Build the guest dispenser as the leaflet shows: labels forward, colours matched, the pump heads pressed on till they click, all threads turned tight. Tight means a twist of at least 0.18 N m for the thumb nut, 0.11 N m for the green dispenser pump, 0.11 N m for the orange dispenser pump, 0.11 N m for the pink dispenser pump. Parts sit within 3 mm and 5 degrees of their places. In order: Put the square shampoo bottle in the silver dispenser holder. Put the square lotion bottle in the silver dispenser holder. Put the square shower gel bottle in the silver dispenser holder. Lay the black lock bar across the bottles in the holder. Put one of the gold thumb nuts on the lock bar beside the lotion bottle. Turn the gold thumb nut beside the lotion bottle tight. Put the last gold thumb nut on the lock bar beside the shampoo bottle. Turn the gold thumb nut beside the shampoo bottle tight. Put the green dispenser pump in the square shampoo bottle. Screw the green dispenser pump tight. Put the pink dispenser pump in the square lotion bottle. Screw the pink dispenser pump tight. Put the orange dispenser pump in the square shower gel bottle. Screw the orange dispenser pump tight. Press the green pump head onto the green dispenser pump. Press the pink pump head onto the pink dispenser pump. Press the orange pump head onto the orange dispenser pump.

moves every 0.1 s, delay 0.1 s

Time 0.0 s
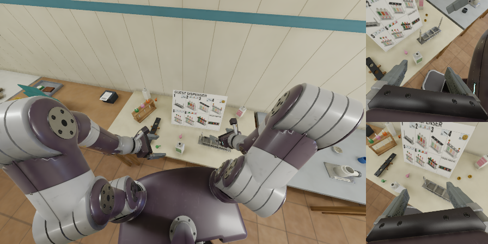C555 R553650336478574564592494539094e556541285 L475645317561573530542503409094e446538276

hold
R500502500 L500502500
R500509500e501510501 L500509500e500510501
R500517500e500518500 L500518500e500518500
R500521500e499522499 L500522500e500522499
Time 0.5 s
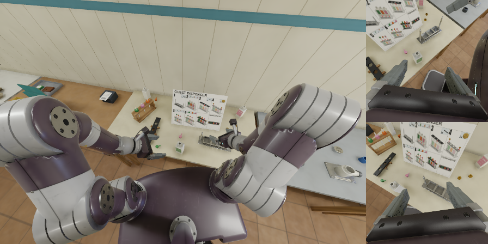C555 R553651336477574564592495539094e557541286 L475646317561573530542502409094e446539277

R499520500e499521498 L500519499e501520498
R499514499e498515498 L499513499e501515497
hold
hold
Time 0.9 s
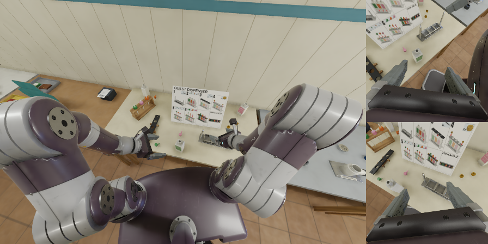C556 R553650336478574564592494539094e556541285 L474645317561573530542503409094e447538276

hold
hold
R512500505500503500500 L505508507500500499495
R524500510500506500500 L511517513501500498486
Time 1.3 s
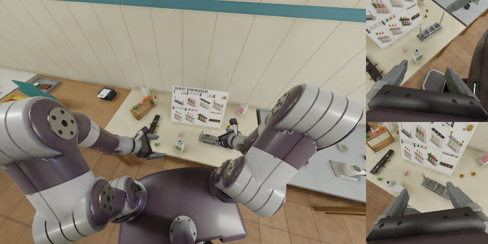C555 R555650337479573564593494537094e557541286 L475646318562573530542502409092e446540279

R536500516500509500500 L516526520501500496500
R545500519500511500500 L519532525502500495490
R550500521500512500500 L521536527502500495500
R551499521500512499500 L521536527502500495491
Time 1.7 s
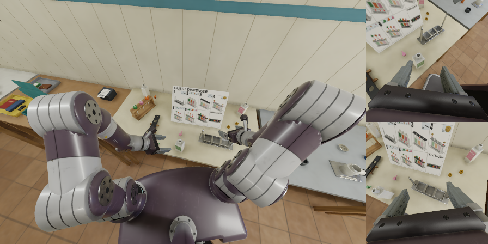C556 R572651344487573567597495524094e564542290 L483659328567568531541501409070e447553296

R551499520500513499500 L521535526503500495500
R550499519500513499500 L520533525503499496495
R550498519500513499500 L516528521502499496500
R550498519500513499500 L512521516502499497500
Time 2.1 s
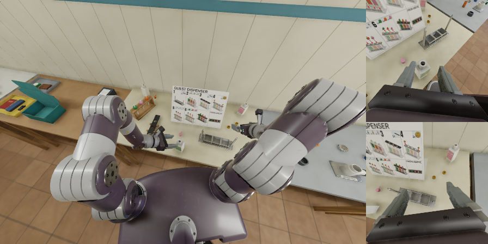C556 R593651353500574568600495506094e572545294 L492673339571562532541500409056e450569310

R548498518500512499500 L506511508
R545498517500511499500
R535498512501509499500 L499500499
R523497508501507499500
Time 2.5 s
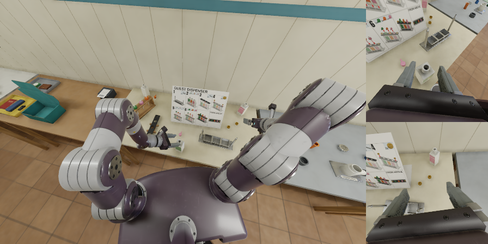C556 R611651360510574567599495491094e579549298 L493676341572561533541501409056e451573312

R511497504
hold
hold
hold
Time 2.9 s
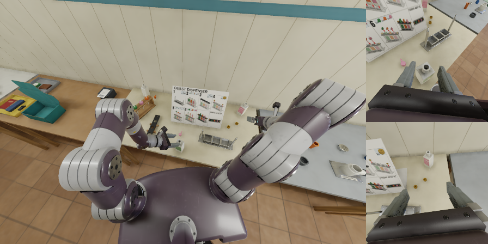C556 R615651362512574567599494488094e580549299 L493676341572561533541501409056e452573312

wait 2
R499498498 L499499498
R498498498 L498498498
R498498498
hold
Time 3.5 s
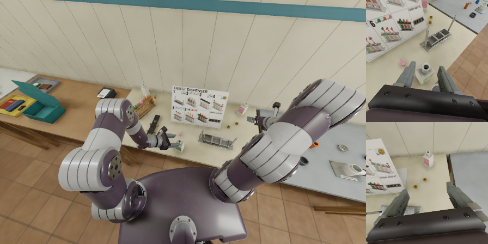C556 R614651362512574567599494488094e579549299 L493676341572561533542501409056e451573312

hold
hold
L504508501
L509516503500500499500
L511519504
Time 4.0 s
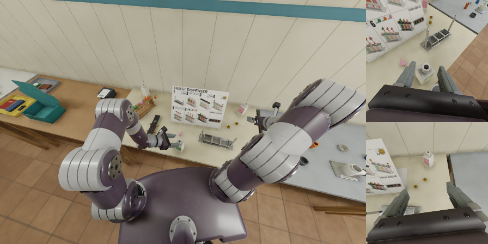C556 R614651362512574567599494488094e579549299 L495679342572561533541501409056e453576314

L510518504
L508515503
L506510502
L503504500
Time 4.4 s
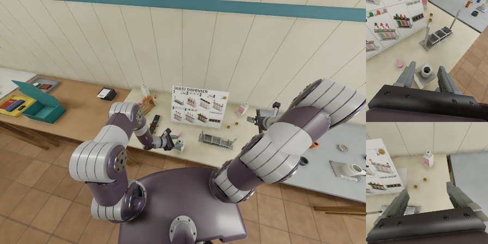C556 R614651362512574567599494488094e579549299 L499686343572561533541500409056e456583316

hold
hold
L499500499
L499500499500501500460
